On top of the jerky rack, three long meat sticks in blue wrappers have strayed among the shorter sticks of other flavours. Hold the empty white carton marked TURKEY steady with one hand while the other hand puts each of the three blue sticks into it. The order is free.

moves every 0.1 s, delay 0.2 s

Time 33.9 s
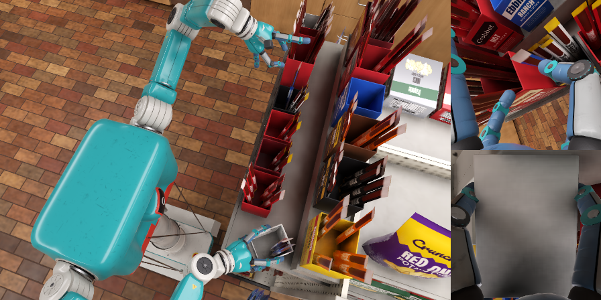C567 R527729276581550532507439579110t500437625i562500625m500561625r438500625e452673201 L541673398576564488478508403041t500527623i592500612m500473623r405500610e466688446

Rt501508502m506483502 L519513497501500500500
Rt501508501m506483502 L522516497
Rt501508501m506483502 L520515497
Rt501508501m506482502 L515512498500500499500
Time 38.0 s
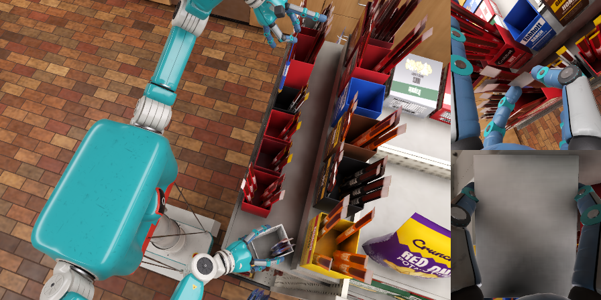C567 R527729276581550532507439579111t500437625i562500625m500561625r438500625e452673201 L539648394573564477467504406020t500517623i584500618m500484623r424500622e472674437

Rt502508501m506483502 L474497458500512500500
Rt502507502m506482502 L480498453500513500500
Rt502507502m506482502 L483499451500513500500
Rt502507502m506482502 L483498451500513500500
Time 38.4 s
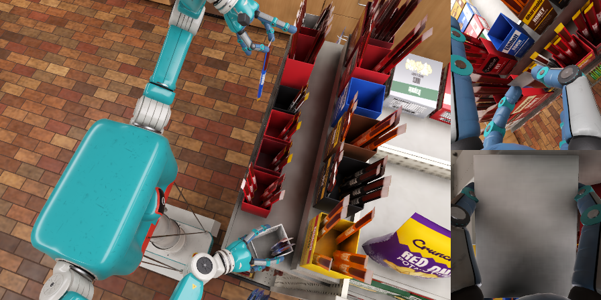C567 R526729276581550532507439579110t500437625i562500625m500561625r438500625e452673201 L524646379570564467454505411020t500517623i584500618m500484623r424500622e472671435

Rt502508501m506483502 L483498451500514500500
Rt502508501m506483502 L483499451499514500500
Rt502508501i482500502m506482502 L483499451499514500500e505485485
Rt502507502m506482502 L483498452500514500500
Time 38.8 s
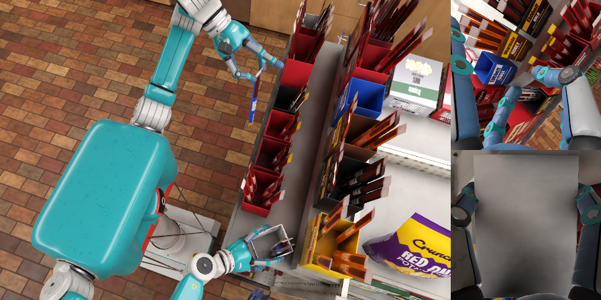C567 R526729276581550532507439579110t500437625i562500625m500561625r438500625e452673201 L517646357561564454437505423020t500517623i584500618m500484623r424500622e475665429

Rt502507502i481500502m506482502 L483498452500514500500
Rt502507502m506482502 L483499451500513500500
Rt502508501m506483502 L484498451500513500500
Rt502508501m506483502 L483498451499514500500e507486474
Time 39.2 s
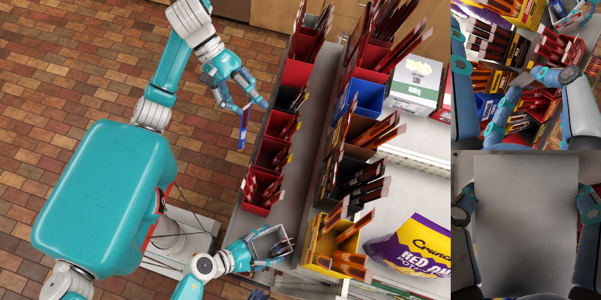C567 R526729276581550532507439579111t500437625i562500625m500561625r438500625e452673201 L509647335550564442422505438020t500517623i584500618m500484623r424500622e479658420

Rt502508501i482500502m506482502 L485499451499514500500e507487473
Rt502507502m506482502 L488498451500513500500e510488469
Rt502507502i481500502m506482502 L500498452500511500500e513490465
Rt502507502m506482502 L515500454500508500500
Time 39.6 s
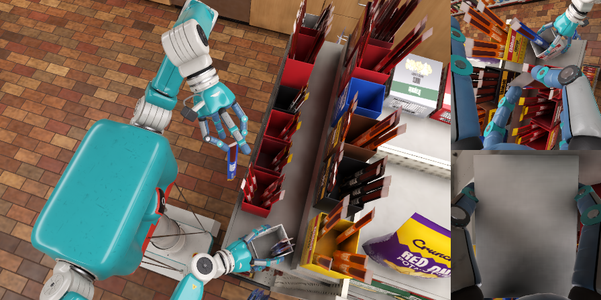C567 R526729276581550532507439579110t500437625i562500625m500561625r438500625e452673201 L502646313537564433411504455020t500517623i584500618m500484623r424500622e483652407

Rt502508501i482500502m506482502 L528500460499504500500
Rt502508501m506482502 L537500466499502500500
Rt502508501m506482502 L541500470
Rt502507502i481500502m506482502 L542500471
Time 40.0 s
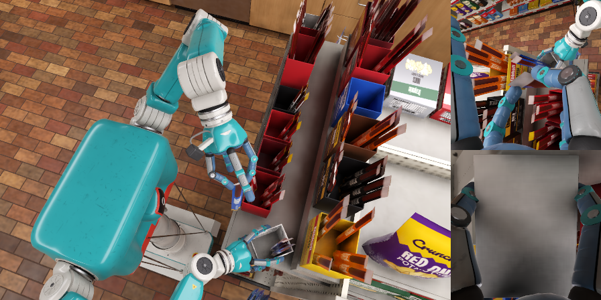C567 R526729276581550532507439579110t500437625i562500625m500561625r438500625e452673201 L511647293530564430407504464020t500517623i584500618m500484623r424500622e490651391

Rt502507502m506482502 L537499474
Rt502507502m506482502 L528499480
Rt502508501i482500502m506482502 L516499489e501501484
Rt502508501m506482502 L505499497
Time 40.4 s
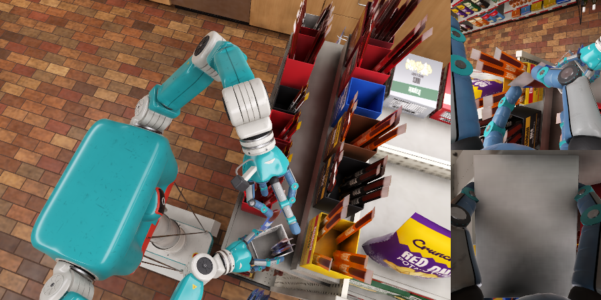C567 R527729276581550532507439579111t500437625i562500625m500561625r438500625e452673201 L528647281529565430407504464020t500517623i584500618m500484623r424500622e495653376

Rt502507501m506482502
Rt502507502m506482502 L498498501
Rt502507502i481500502m506482502 L499498500
Rt502507502m506482502
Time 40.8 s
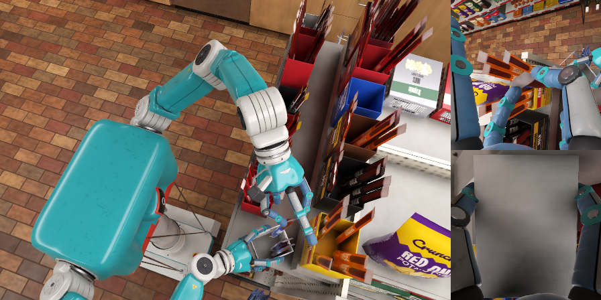C567 R527729276581550532507439579110t500437625i562500625m500561625r438500625e452673201 L531647279530564429407504464020t500517623i584500618m500484623r424500622e495653374

Rt502508501i482500502m506482502 L498505500
Rt502508501m506482502 L499516500
Rt502508501m506482502 L500529499501500500500
Rt502507502m506482502 L500540498502500501500
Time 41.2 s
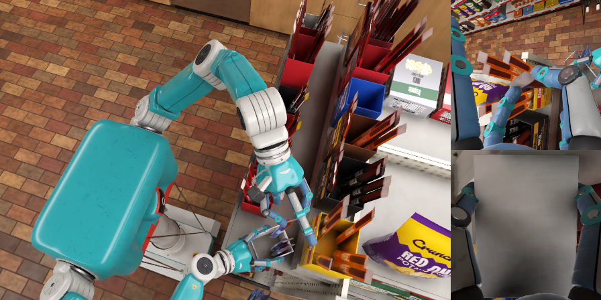C567 R527729276581550532507439579110t500437625i562500625m500561625r438500625e452673201 L531649279530564429407504464020t500517623i584500618m500484623r424500622e496654376

Rt502507502i481500502m506482502 L500545498502500501500
Rt502507502m506482502 L501544498502500501500
Rt502508501i482500502m506482502 L501538497502500501500
Rt502508501m506482502 L502530496e505505502
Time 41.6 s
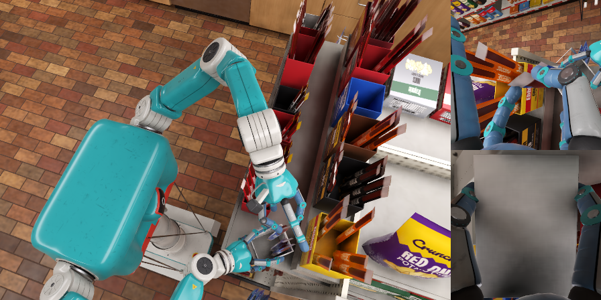C567 R527729276581550532507439579111t500437625i562500625m500561625r437500625e452673201 L532668278529566431407504464020t500517623i584500618m500484623r424500622e501659381

Rt502508501m506482502 L502521497
Rt502507502m506482502 L500513498
Rt502507502m506482502 L500508500t500488494m500516491
Rt502507502i481500502m506482502 L499503500t500499500i501500500m500501500
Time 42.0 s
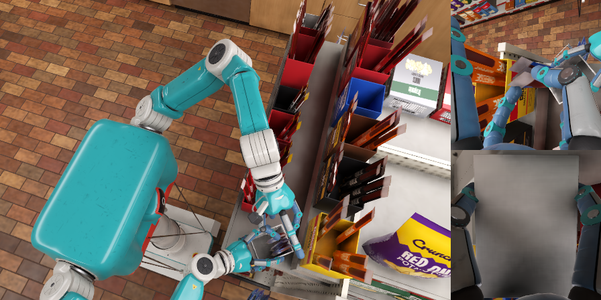C567 R527729276581550532507439579110t500437625i562500625m500561625r438500625e452673201 L533680276529568432407504464020t500517623i584500618m500484623r424500622e503661382

Rt502508501m506482502 Lt500501500m500499500
Rt502508501m506482502 Lt500503500m500498500
Rt502507501i482500502m506482502 Lt500503499m500497499
Rt502507502m506482502 Lt500508499i503500498m500492499r494500497
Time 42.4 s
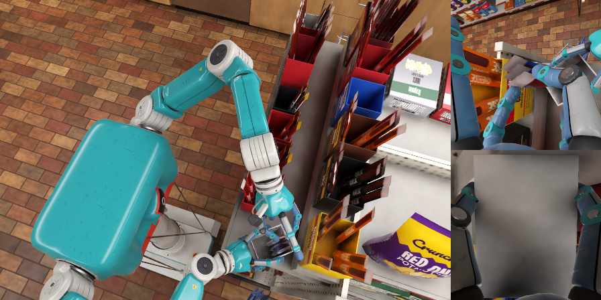C567 R527729276581550532507439579110t500437625i562500625m500561625r437500625e452673201 L533682276529567432407504464024t500519624i584500618m500482623r424500622e503661382

Rt502507502m506482502 Lt500508500i508500495m500491500r487500493
Rt502507502i481500502m506482502 Li509500494r486500492
Rt502508501m506482502 Lr487500491
Rt502508501i482500502m506482502 Li504500496m500498500r491500493
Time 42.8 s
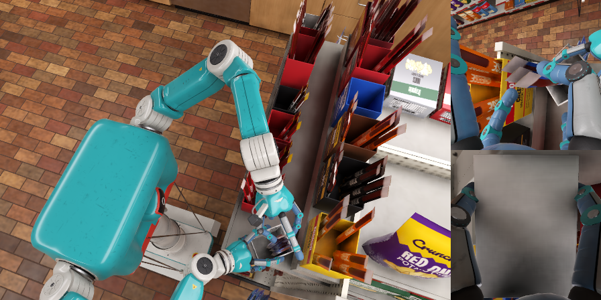C567 R527729276581550532507439579111t500437625i562500625m500561625r437500625e452673201 L533682276529567432407504464039t500527623i589500615m500475623r416500617e503661382

Rt502507501m506482502 Li504500496
Rt502507502m507482502
Rt502507502m507482502 Li503500498r498500498
Rt502507502i481500502m507482502
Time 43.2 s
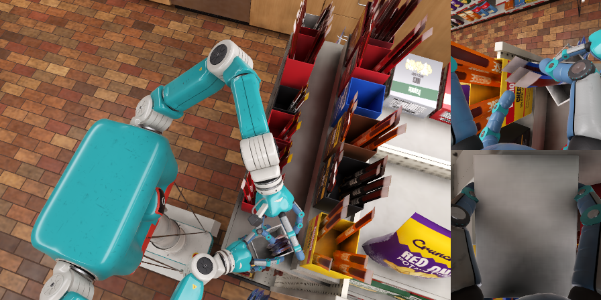C567 R527729276581550532507439579110t500437625i562500625m500561625r437500625e452673201 L533682276529567432407504464043t500529623i594500610m500472623r405500610e503661382

Rt502508501m507482502
Rt502508501i482500502m507482502 L498494504
Rt502507501m507482502 L495485511
R499500501t502507502m507482502 L491474519
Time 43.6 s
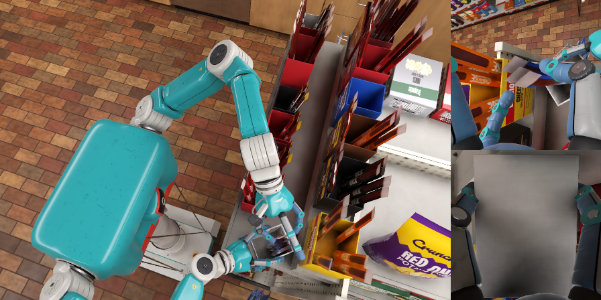C567 R527729276581550532507439579110t500437625i562500625m500561625r438500625e452673201 L533682276529568432407504464044t500529623i597500608m500472623r404500608e503661383

Rt502507502m507482502 L488466527
R499501501t501504501i491500502m503491502r507500502 L486466536
Rt500501500i500500501m500500501r501500500 L485474543
Rt500499500i501500500m500501500r499500500 L484481547
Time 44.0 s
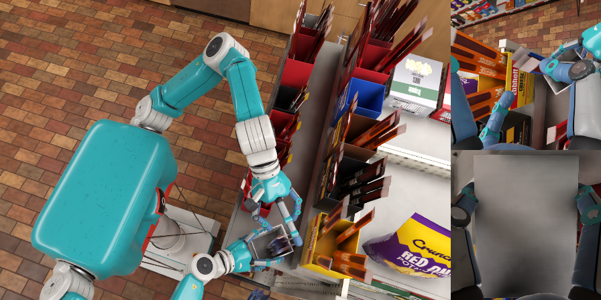C567 R527729276581550532507439579111t500437625i562500625m500561625r437500625e452673201 L529670286529567432407504464044t500529623i596500608m500472623r404500608e499659391

Rt500498500i502500500m500502500r498500500 L485486548e484503538
Rt500497500i503500501m500502501r497500501 L485487548
R499500500t500492498i508500498m500508498r492500498 L485487548
Rt500485494i517500492m500518492r482500492 L487489543
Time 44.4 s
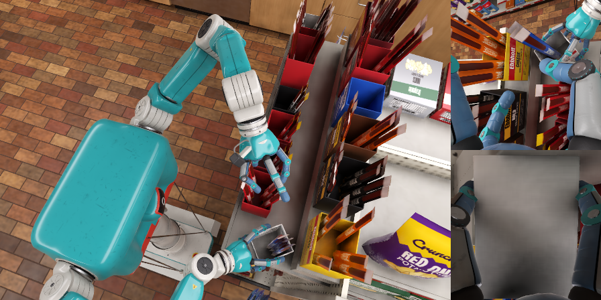C567 R527729276581550532507439579118t500434625i566500624m500565625r434500624e452673201 L523663306529567432407504464044t500529623i596500608m500472623r404500608e492660408

Rt500482491i518500490m500519490r481500490 L490492533
R496496499t500490495i509500495m500510495r491500495 L493494519
R488490496t500497498i502500499m500502499r499500499 L496497507
R480485492t500502501e481485493
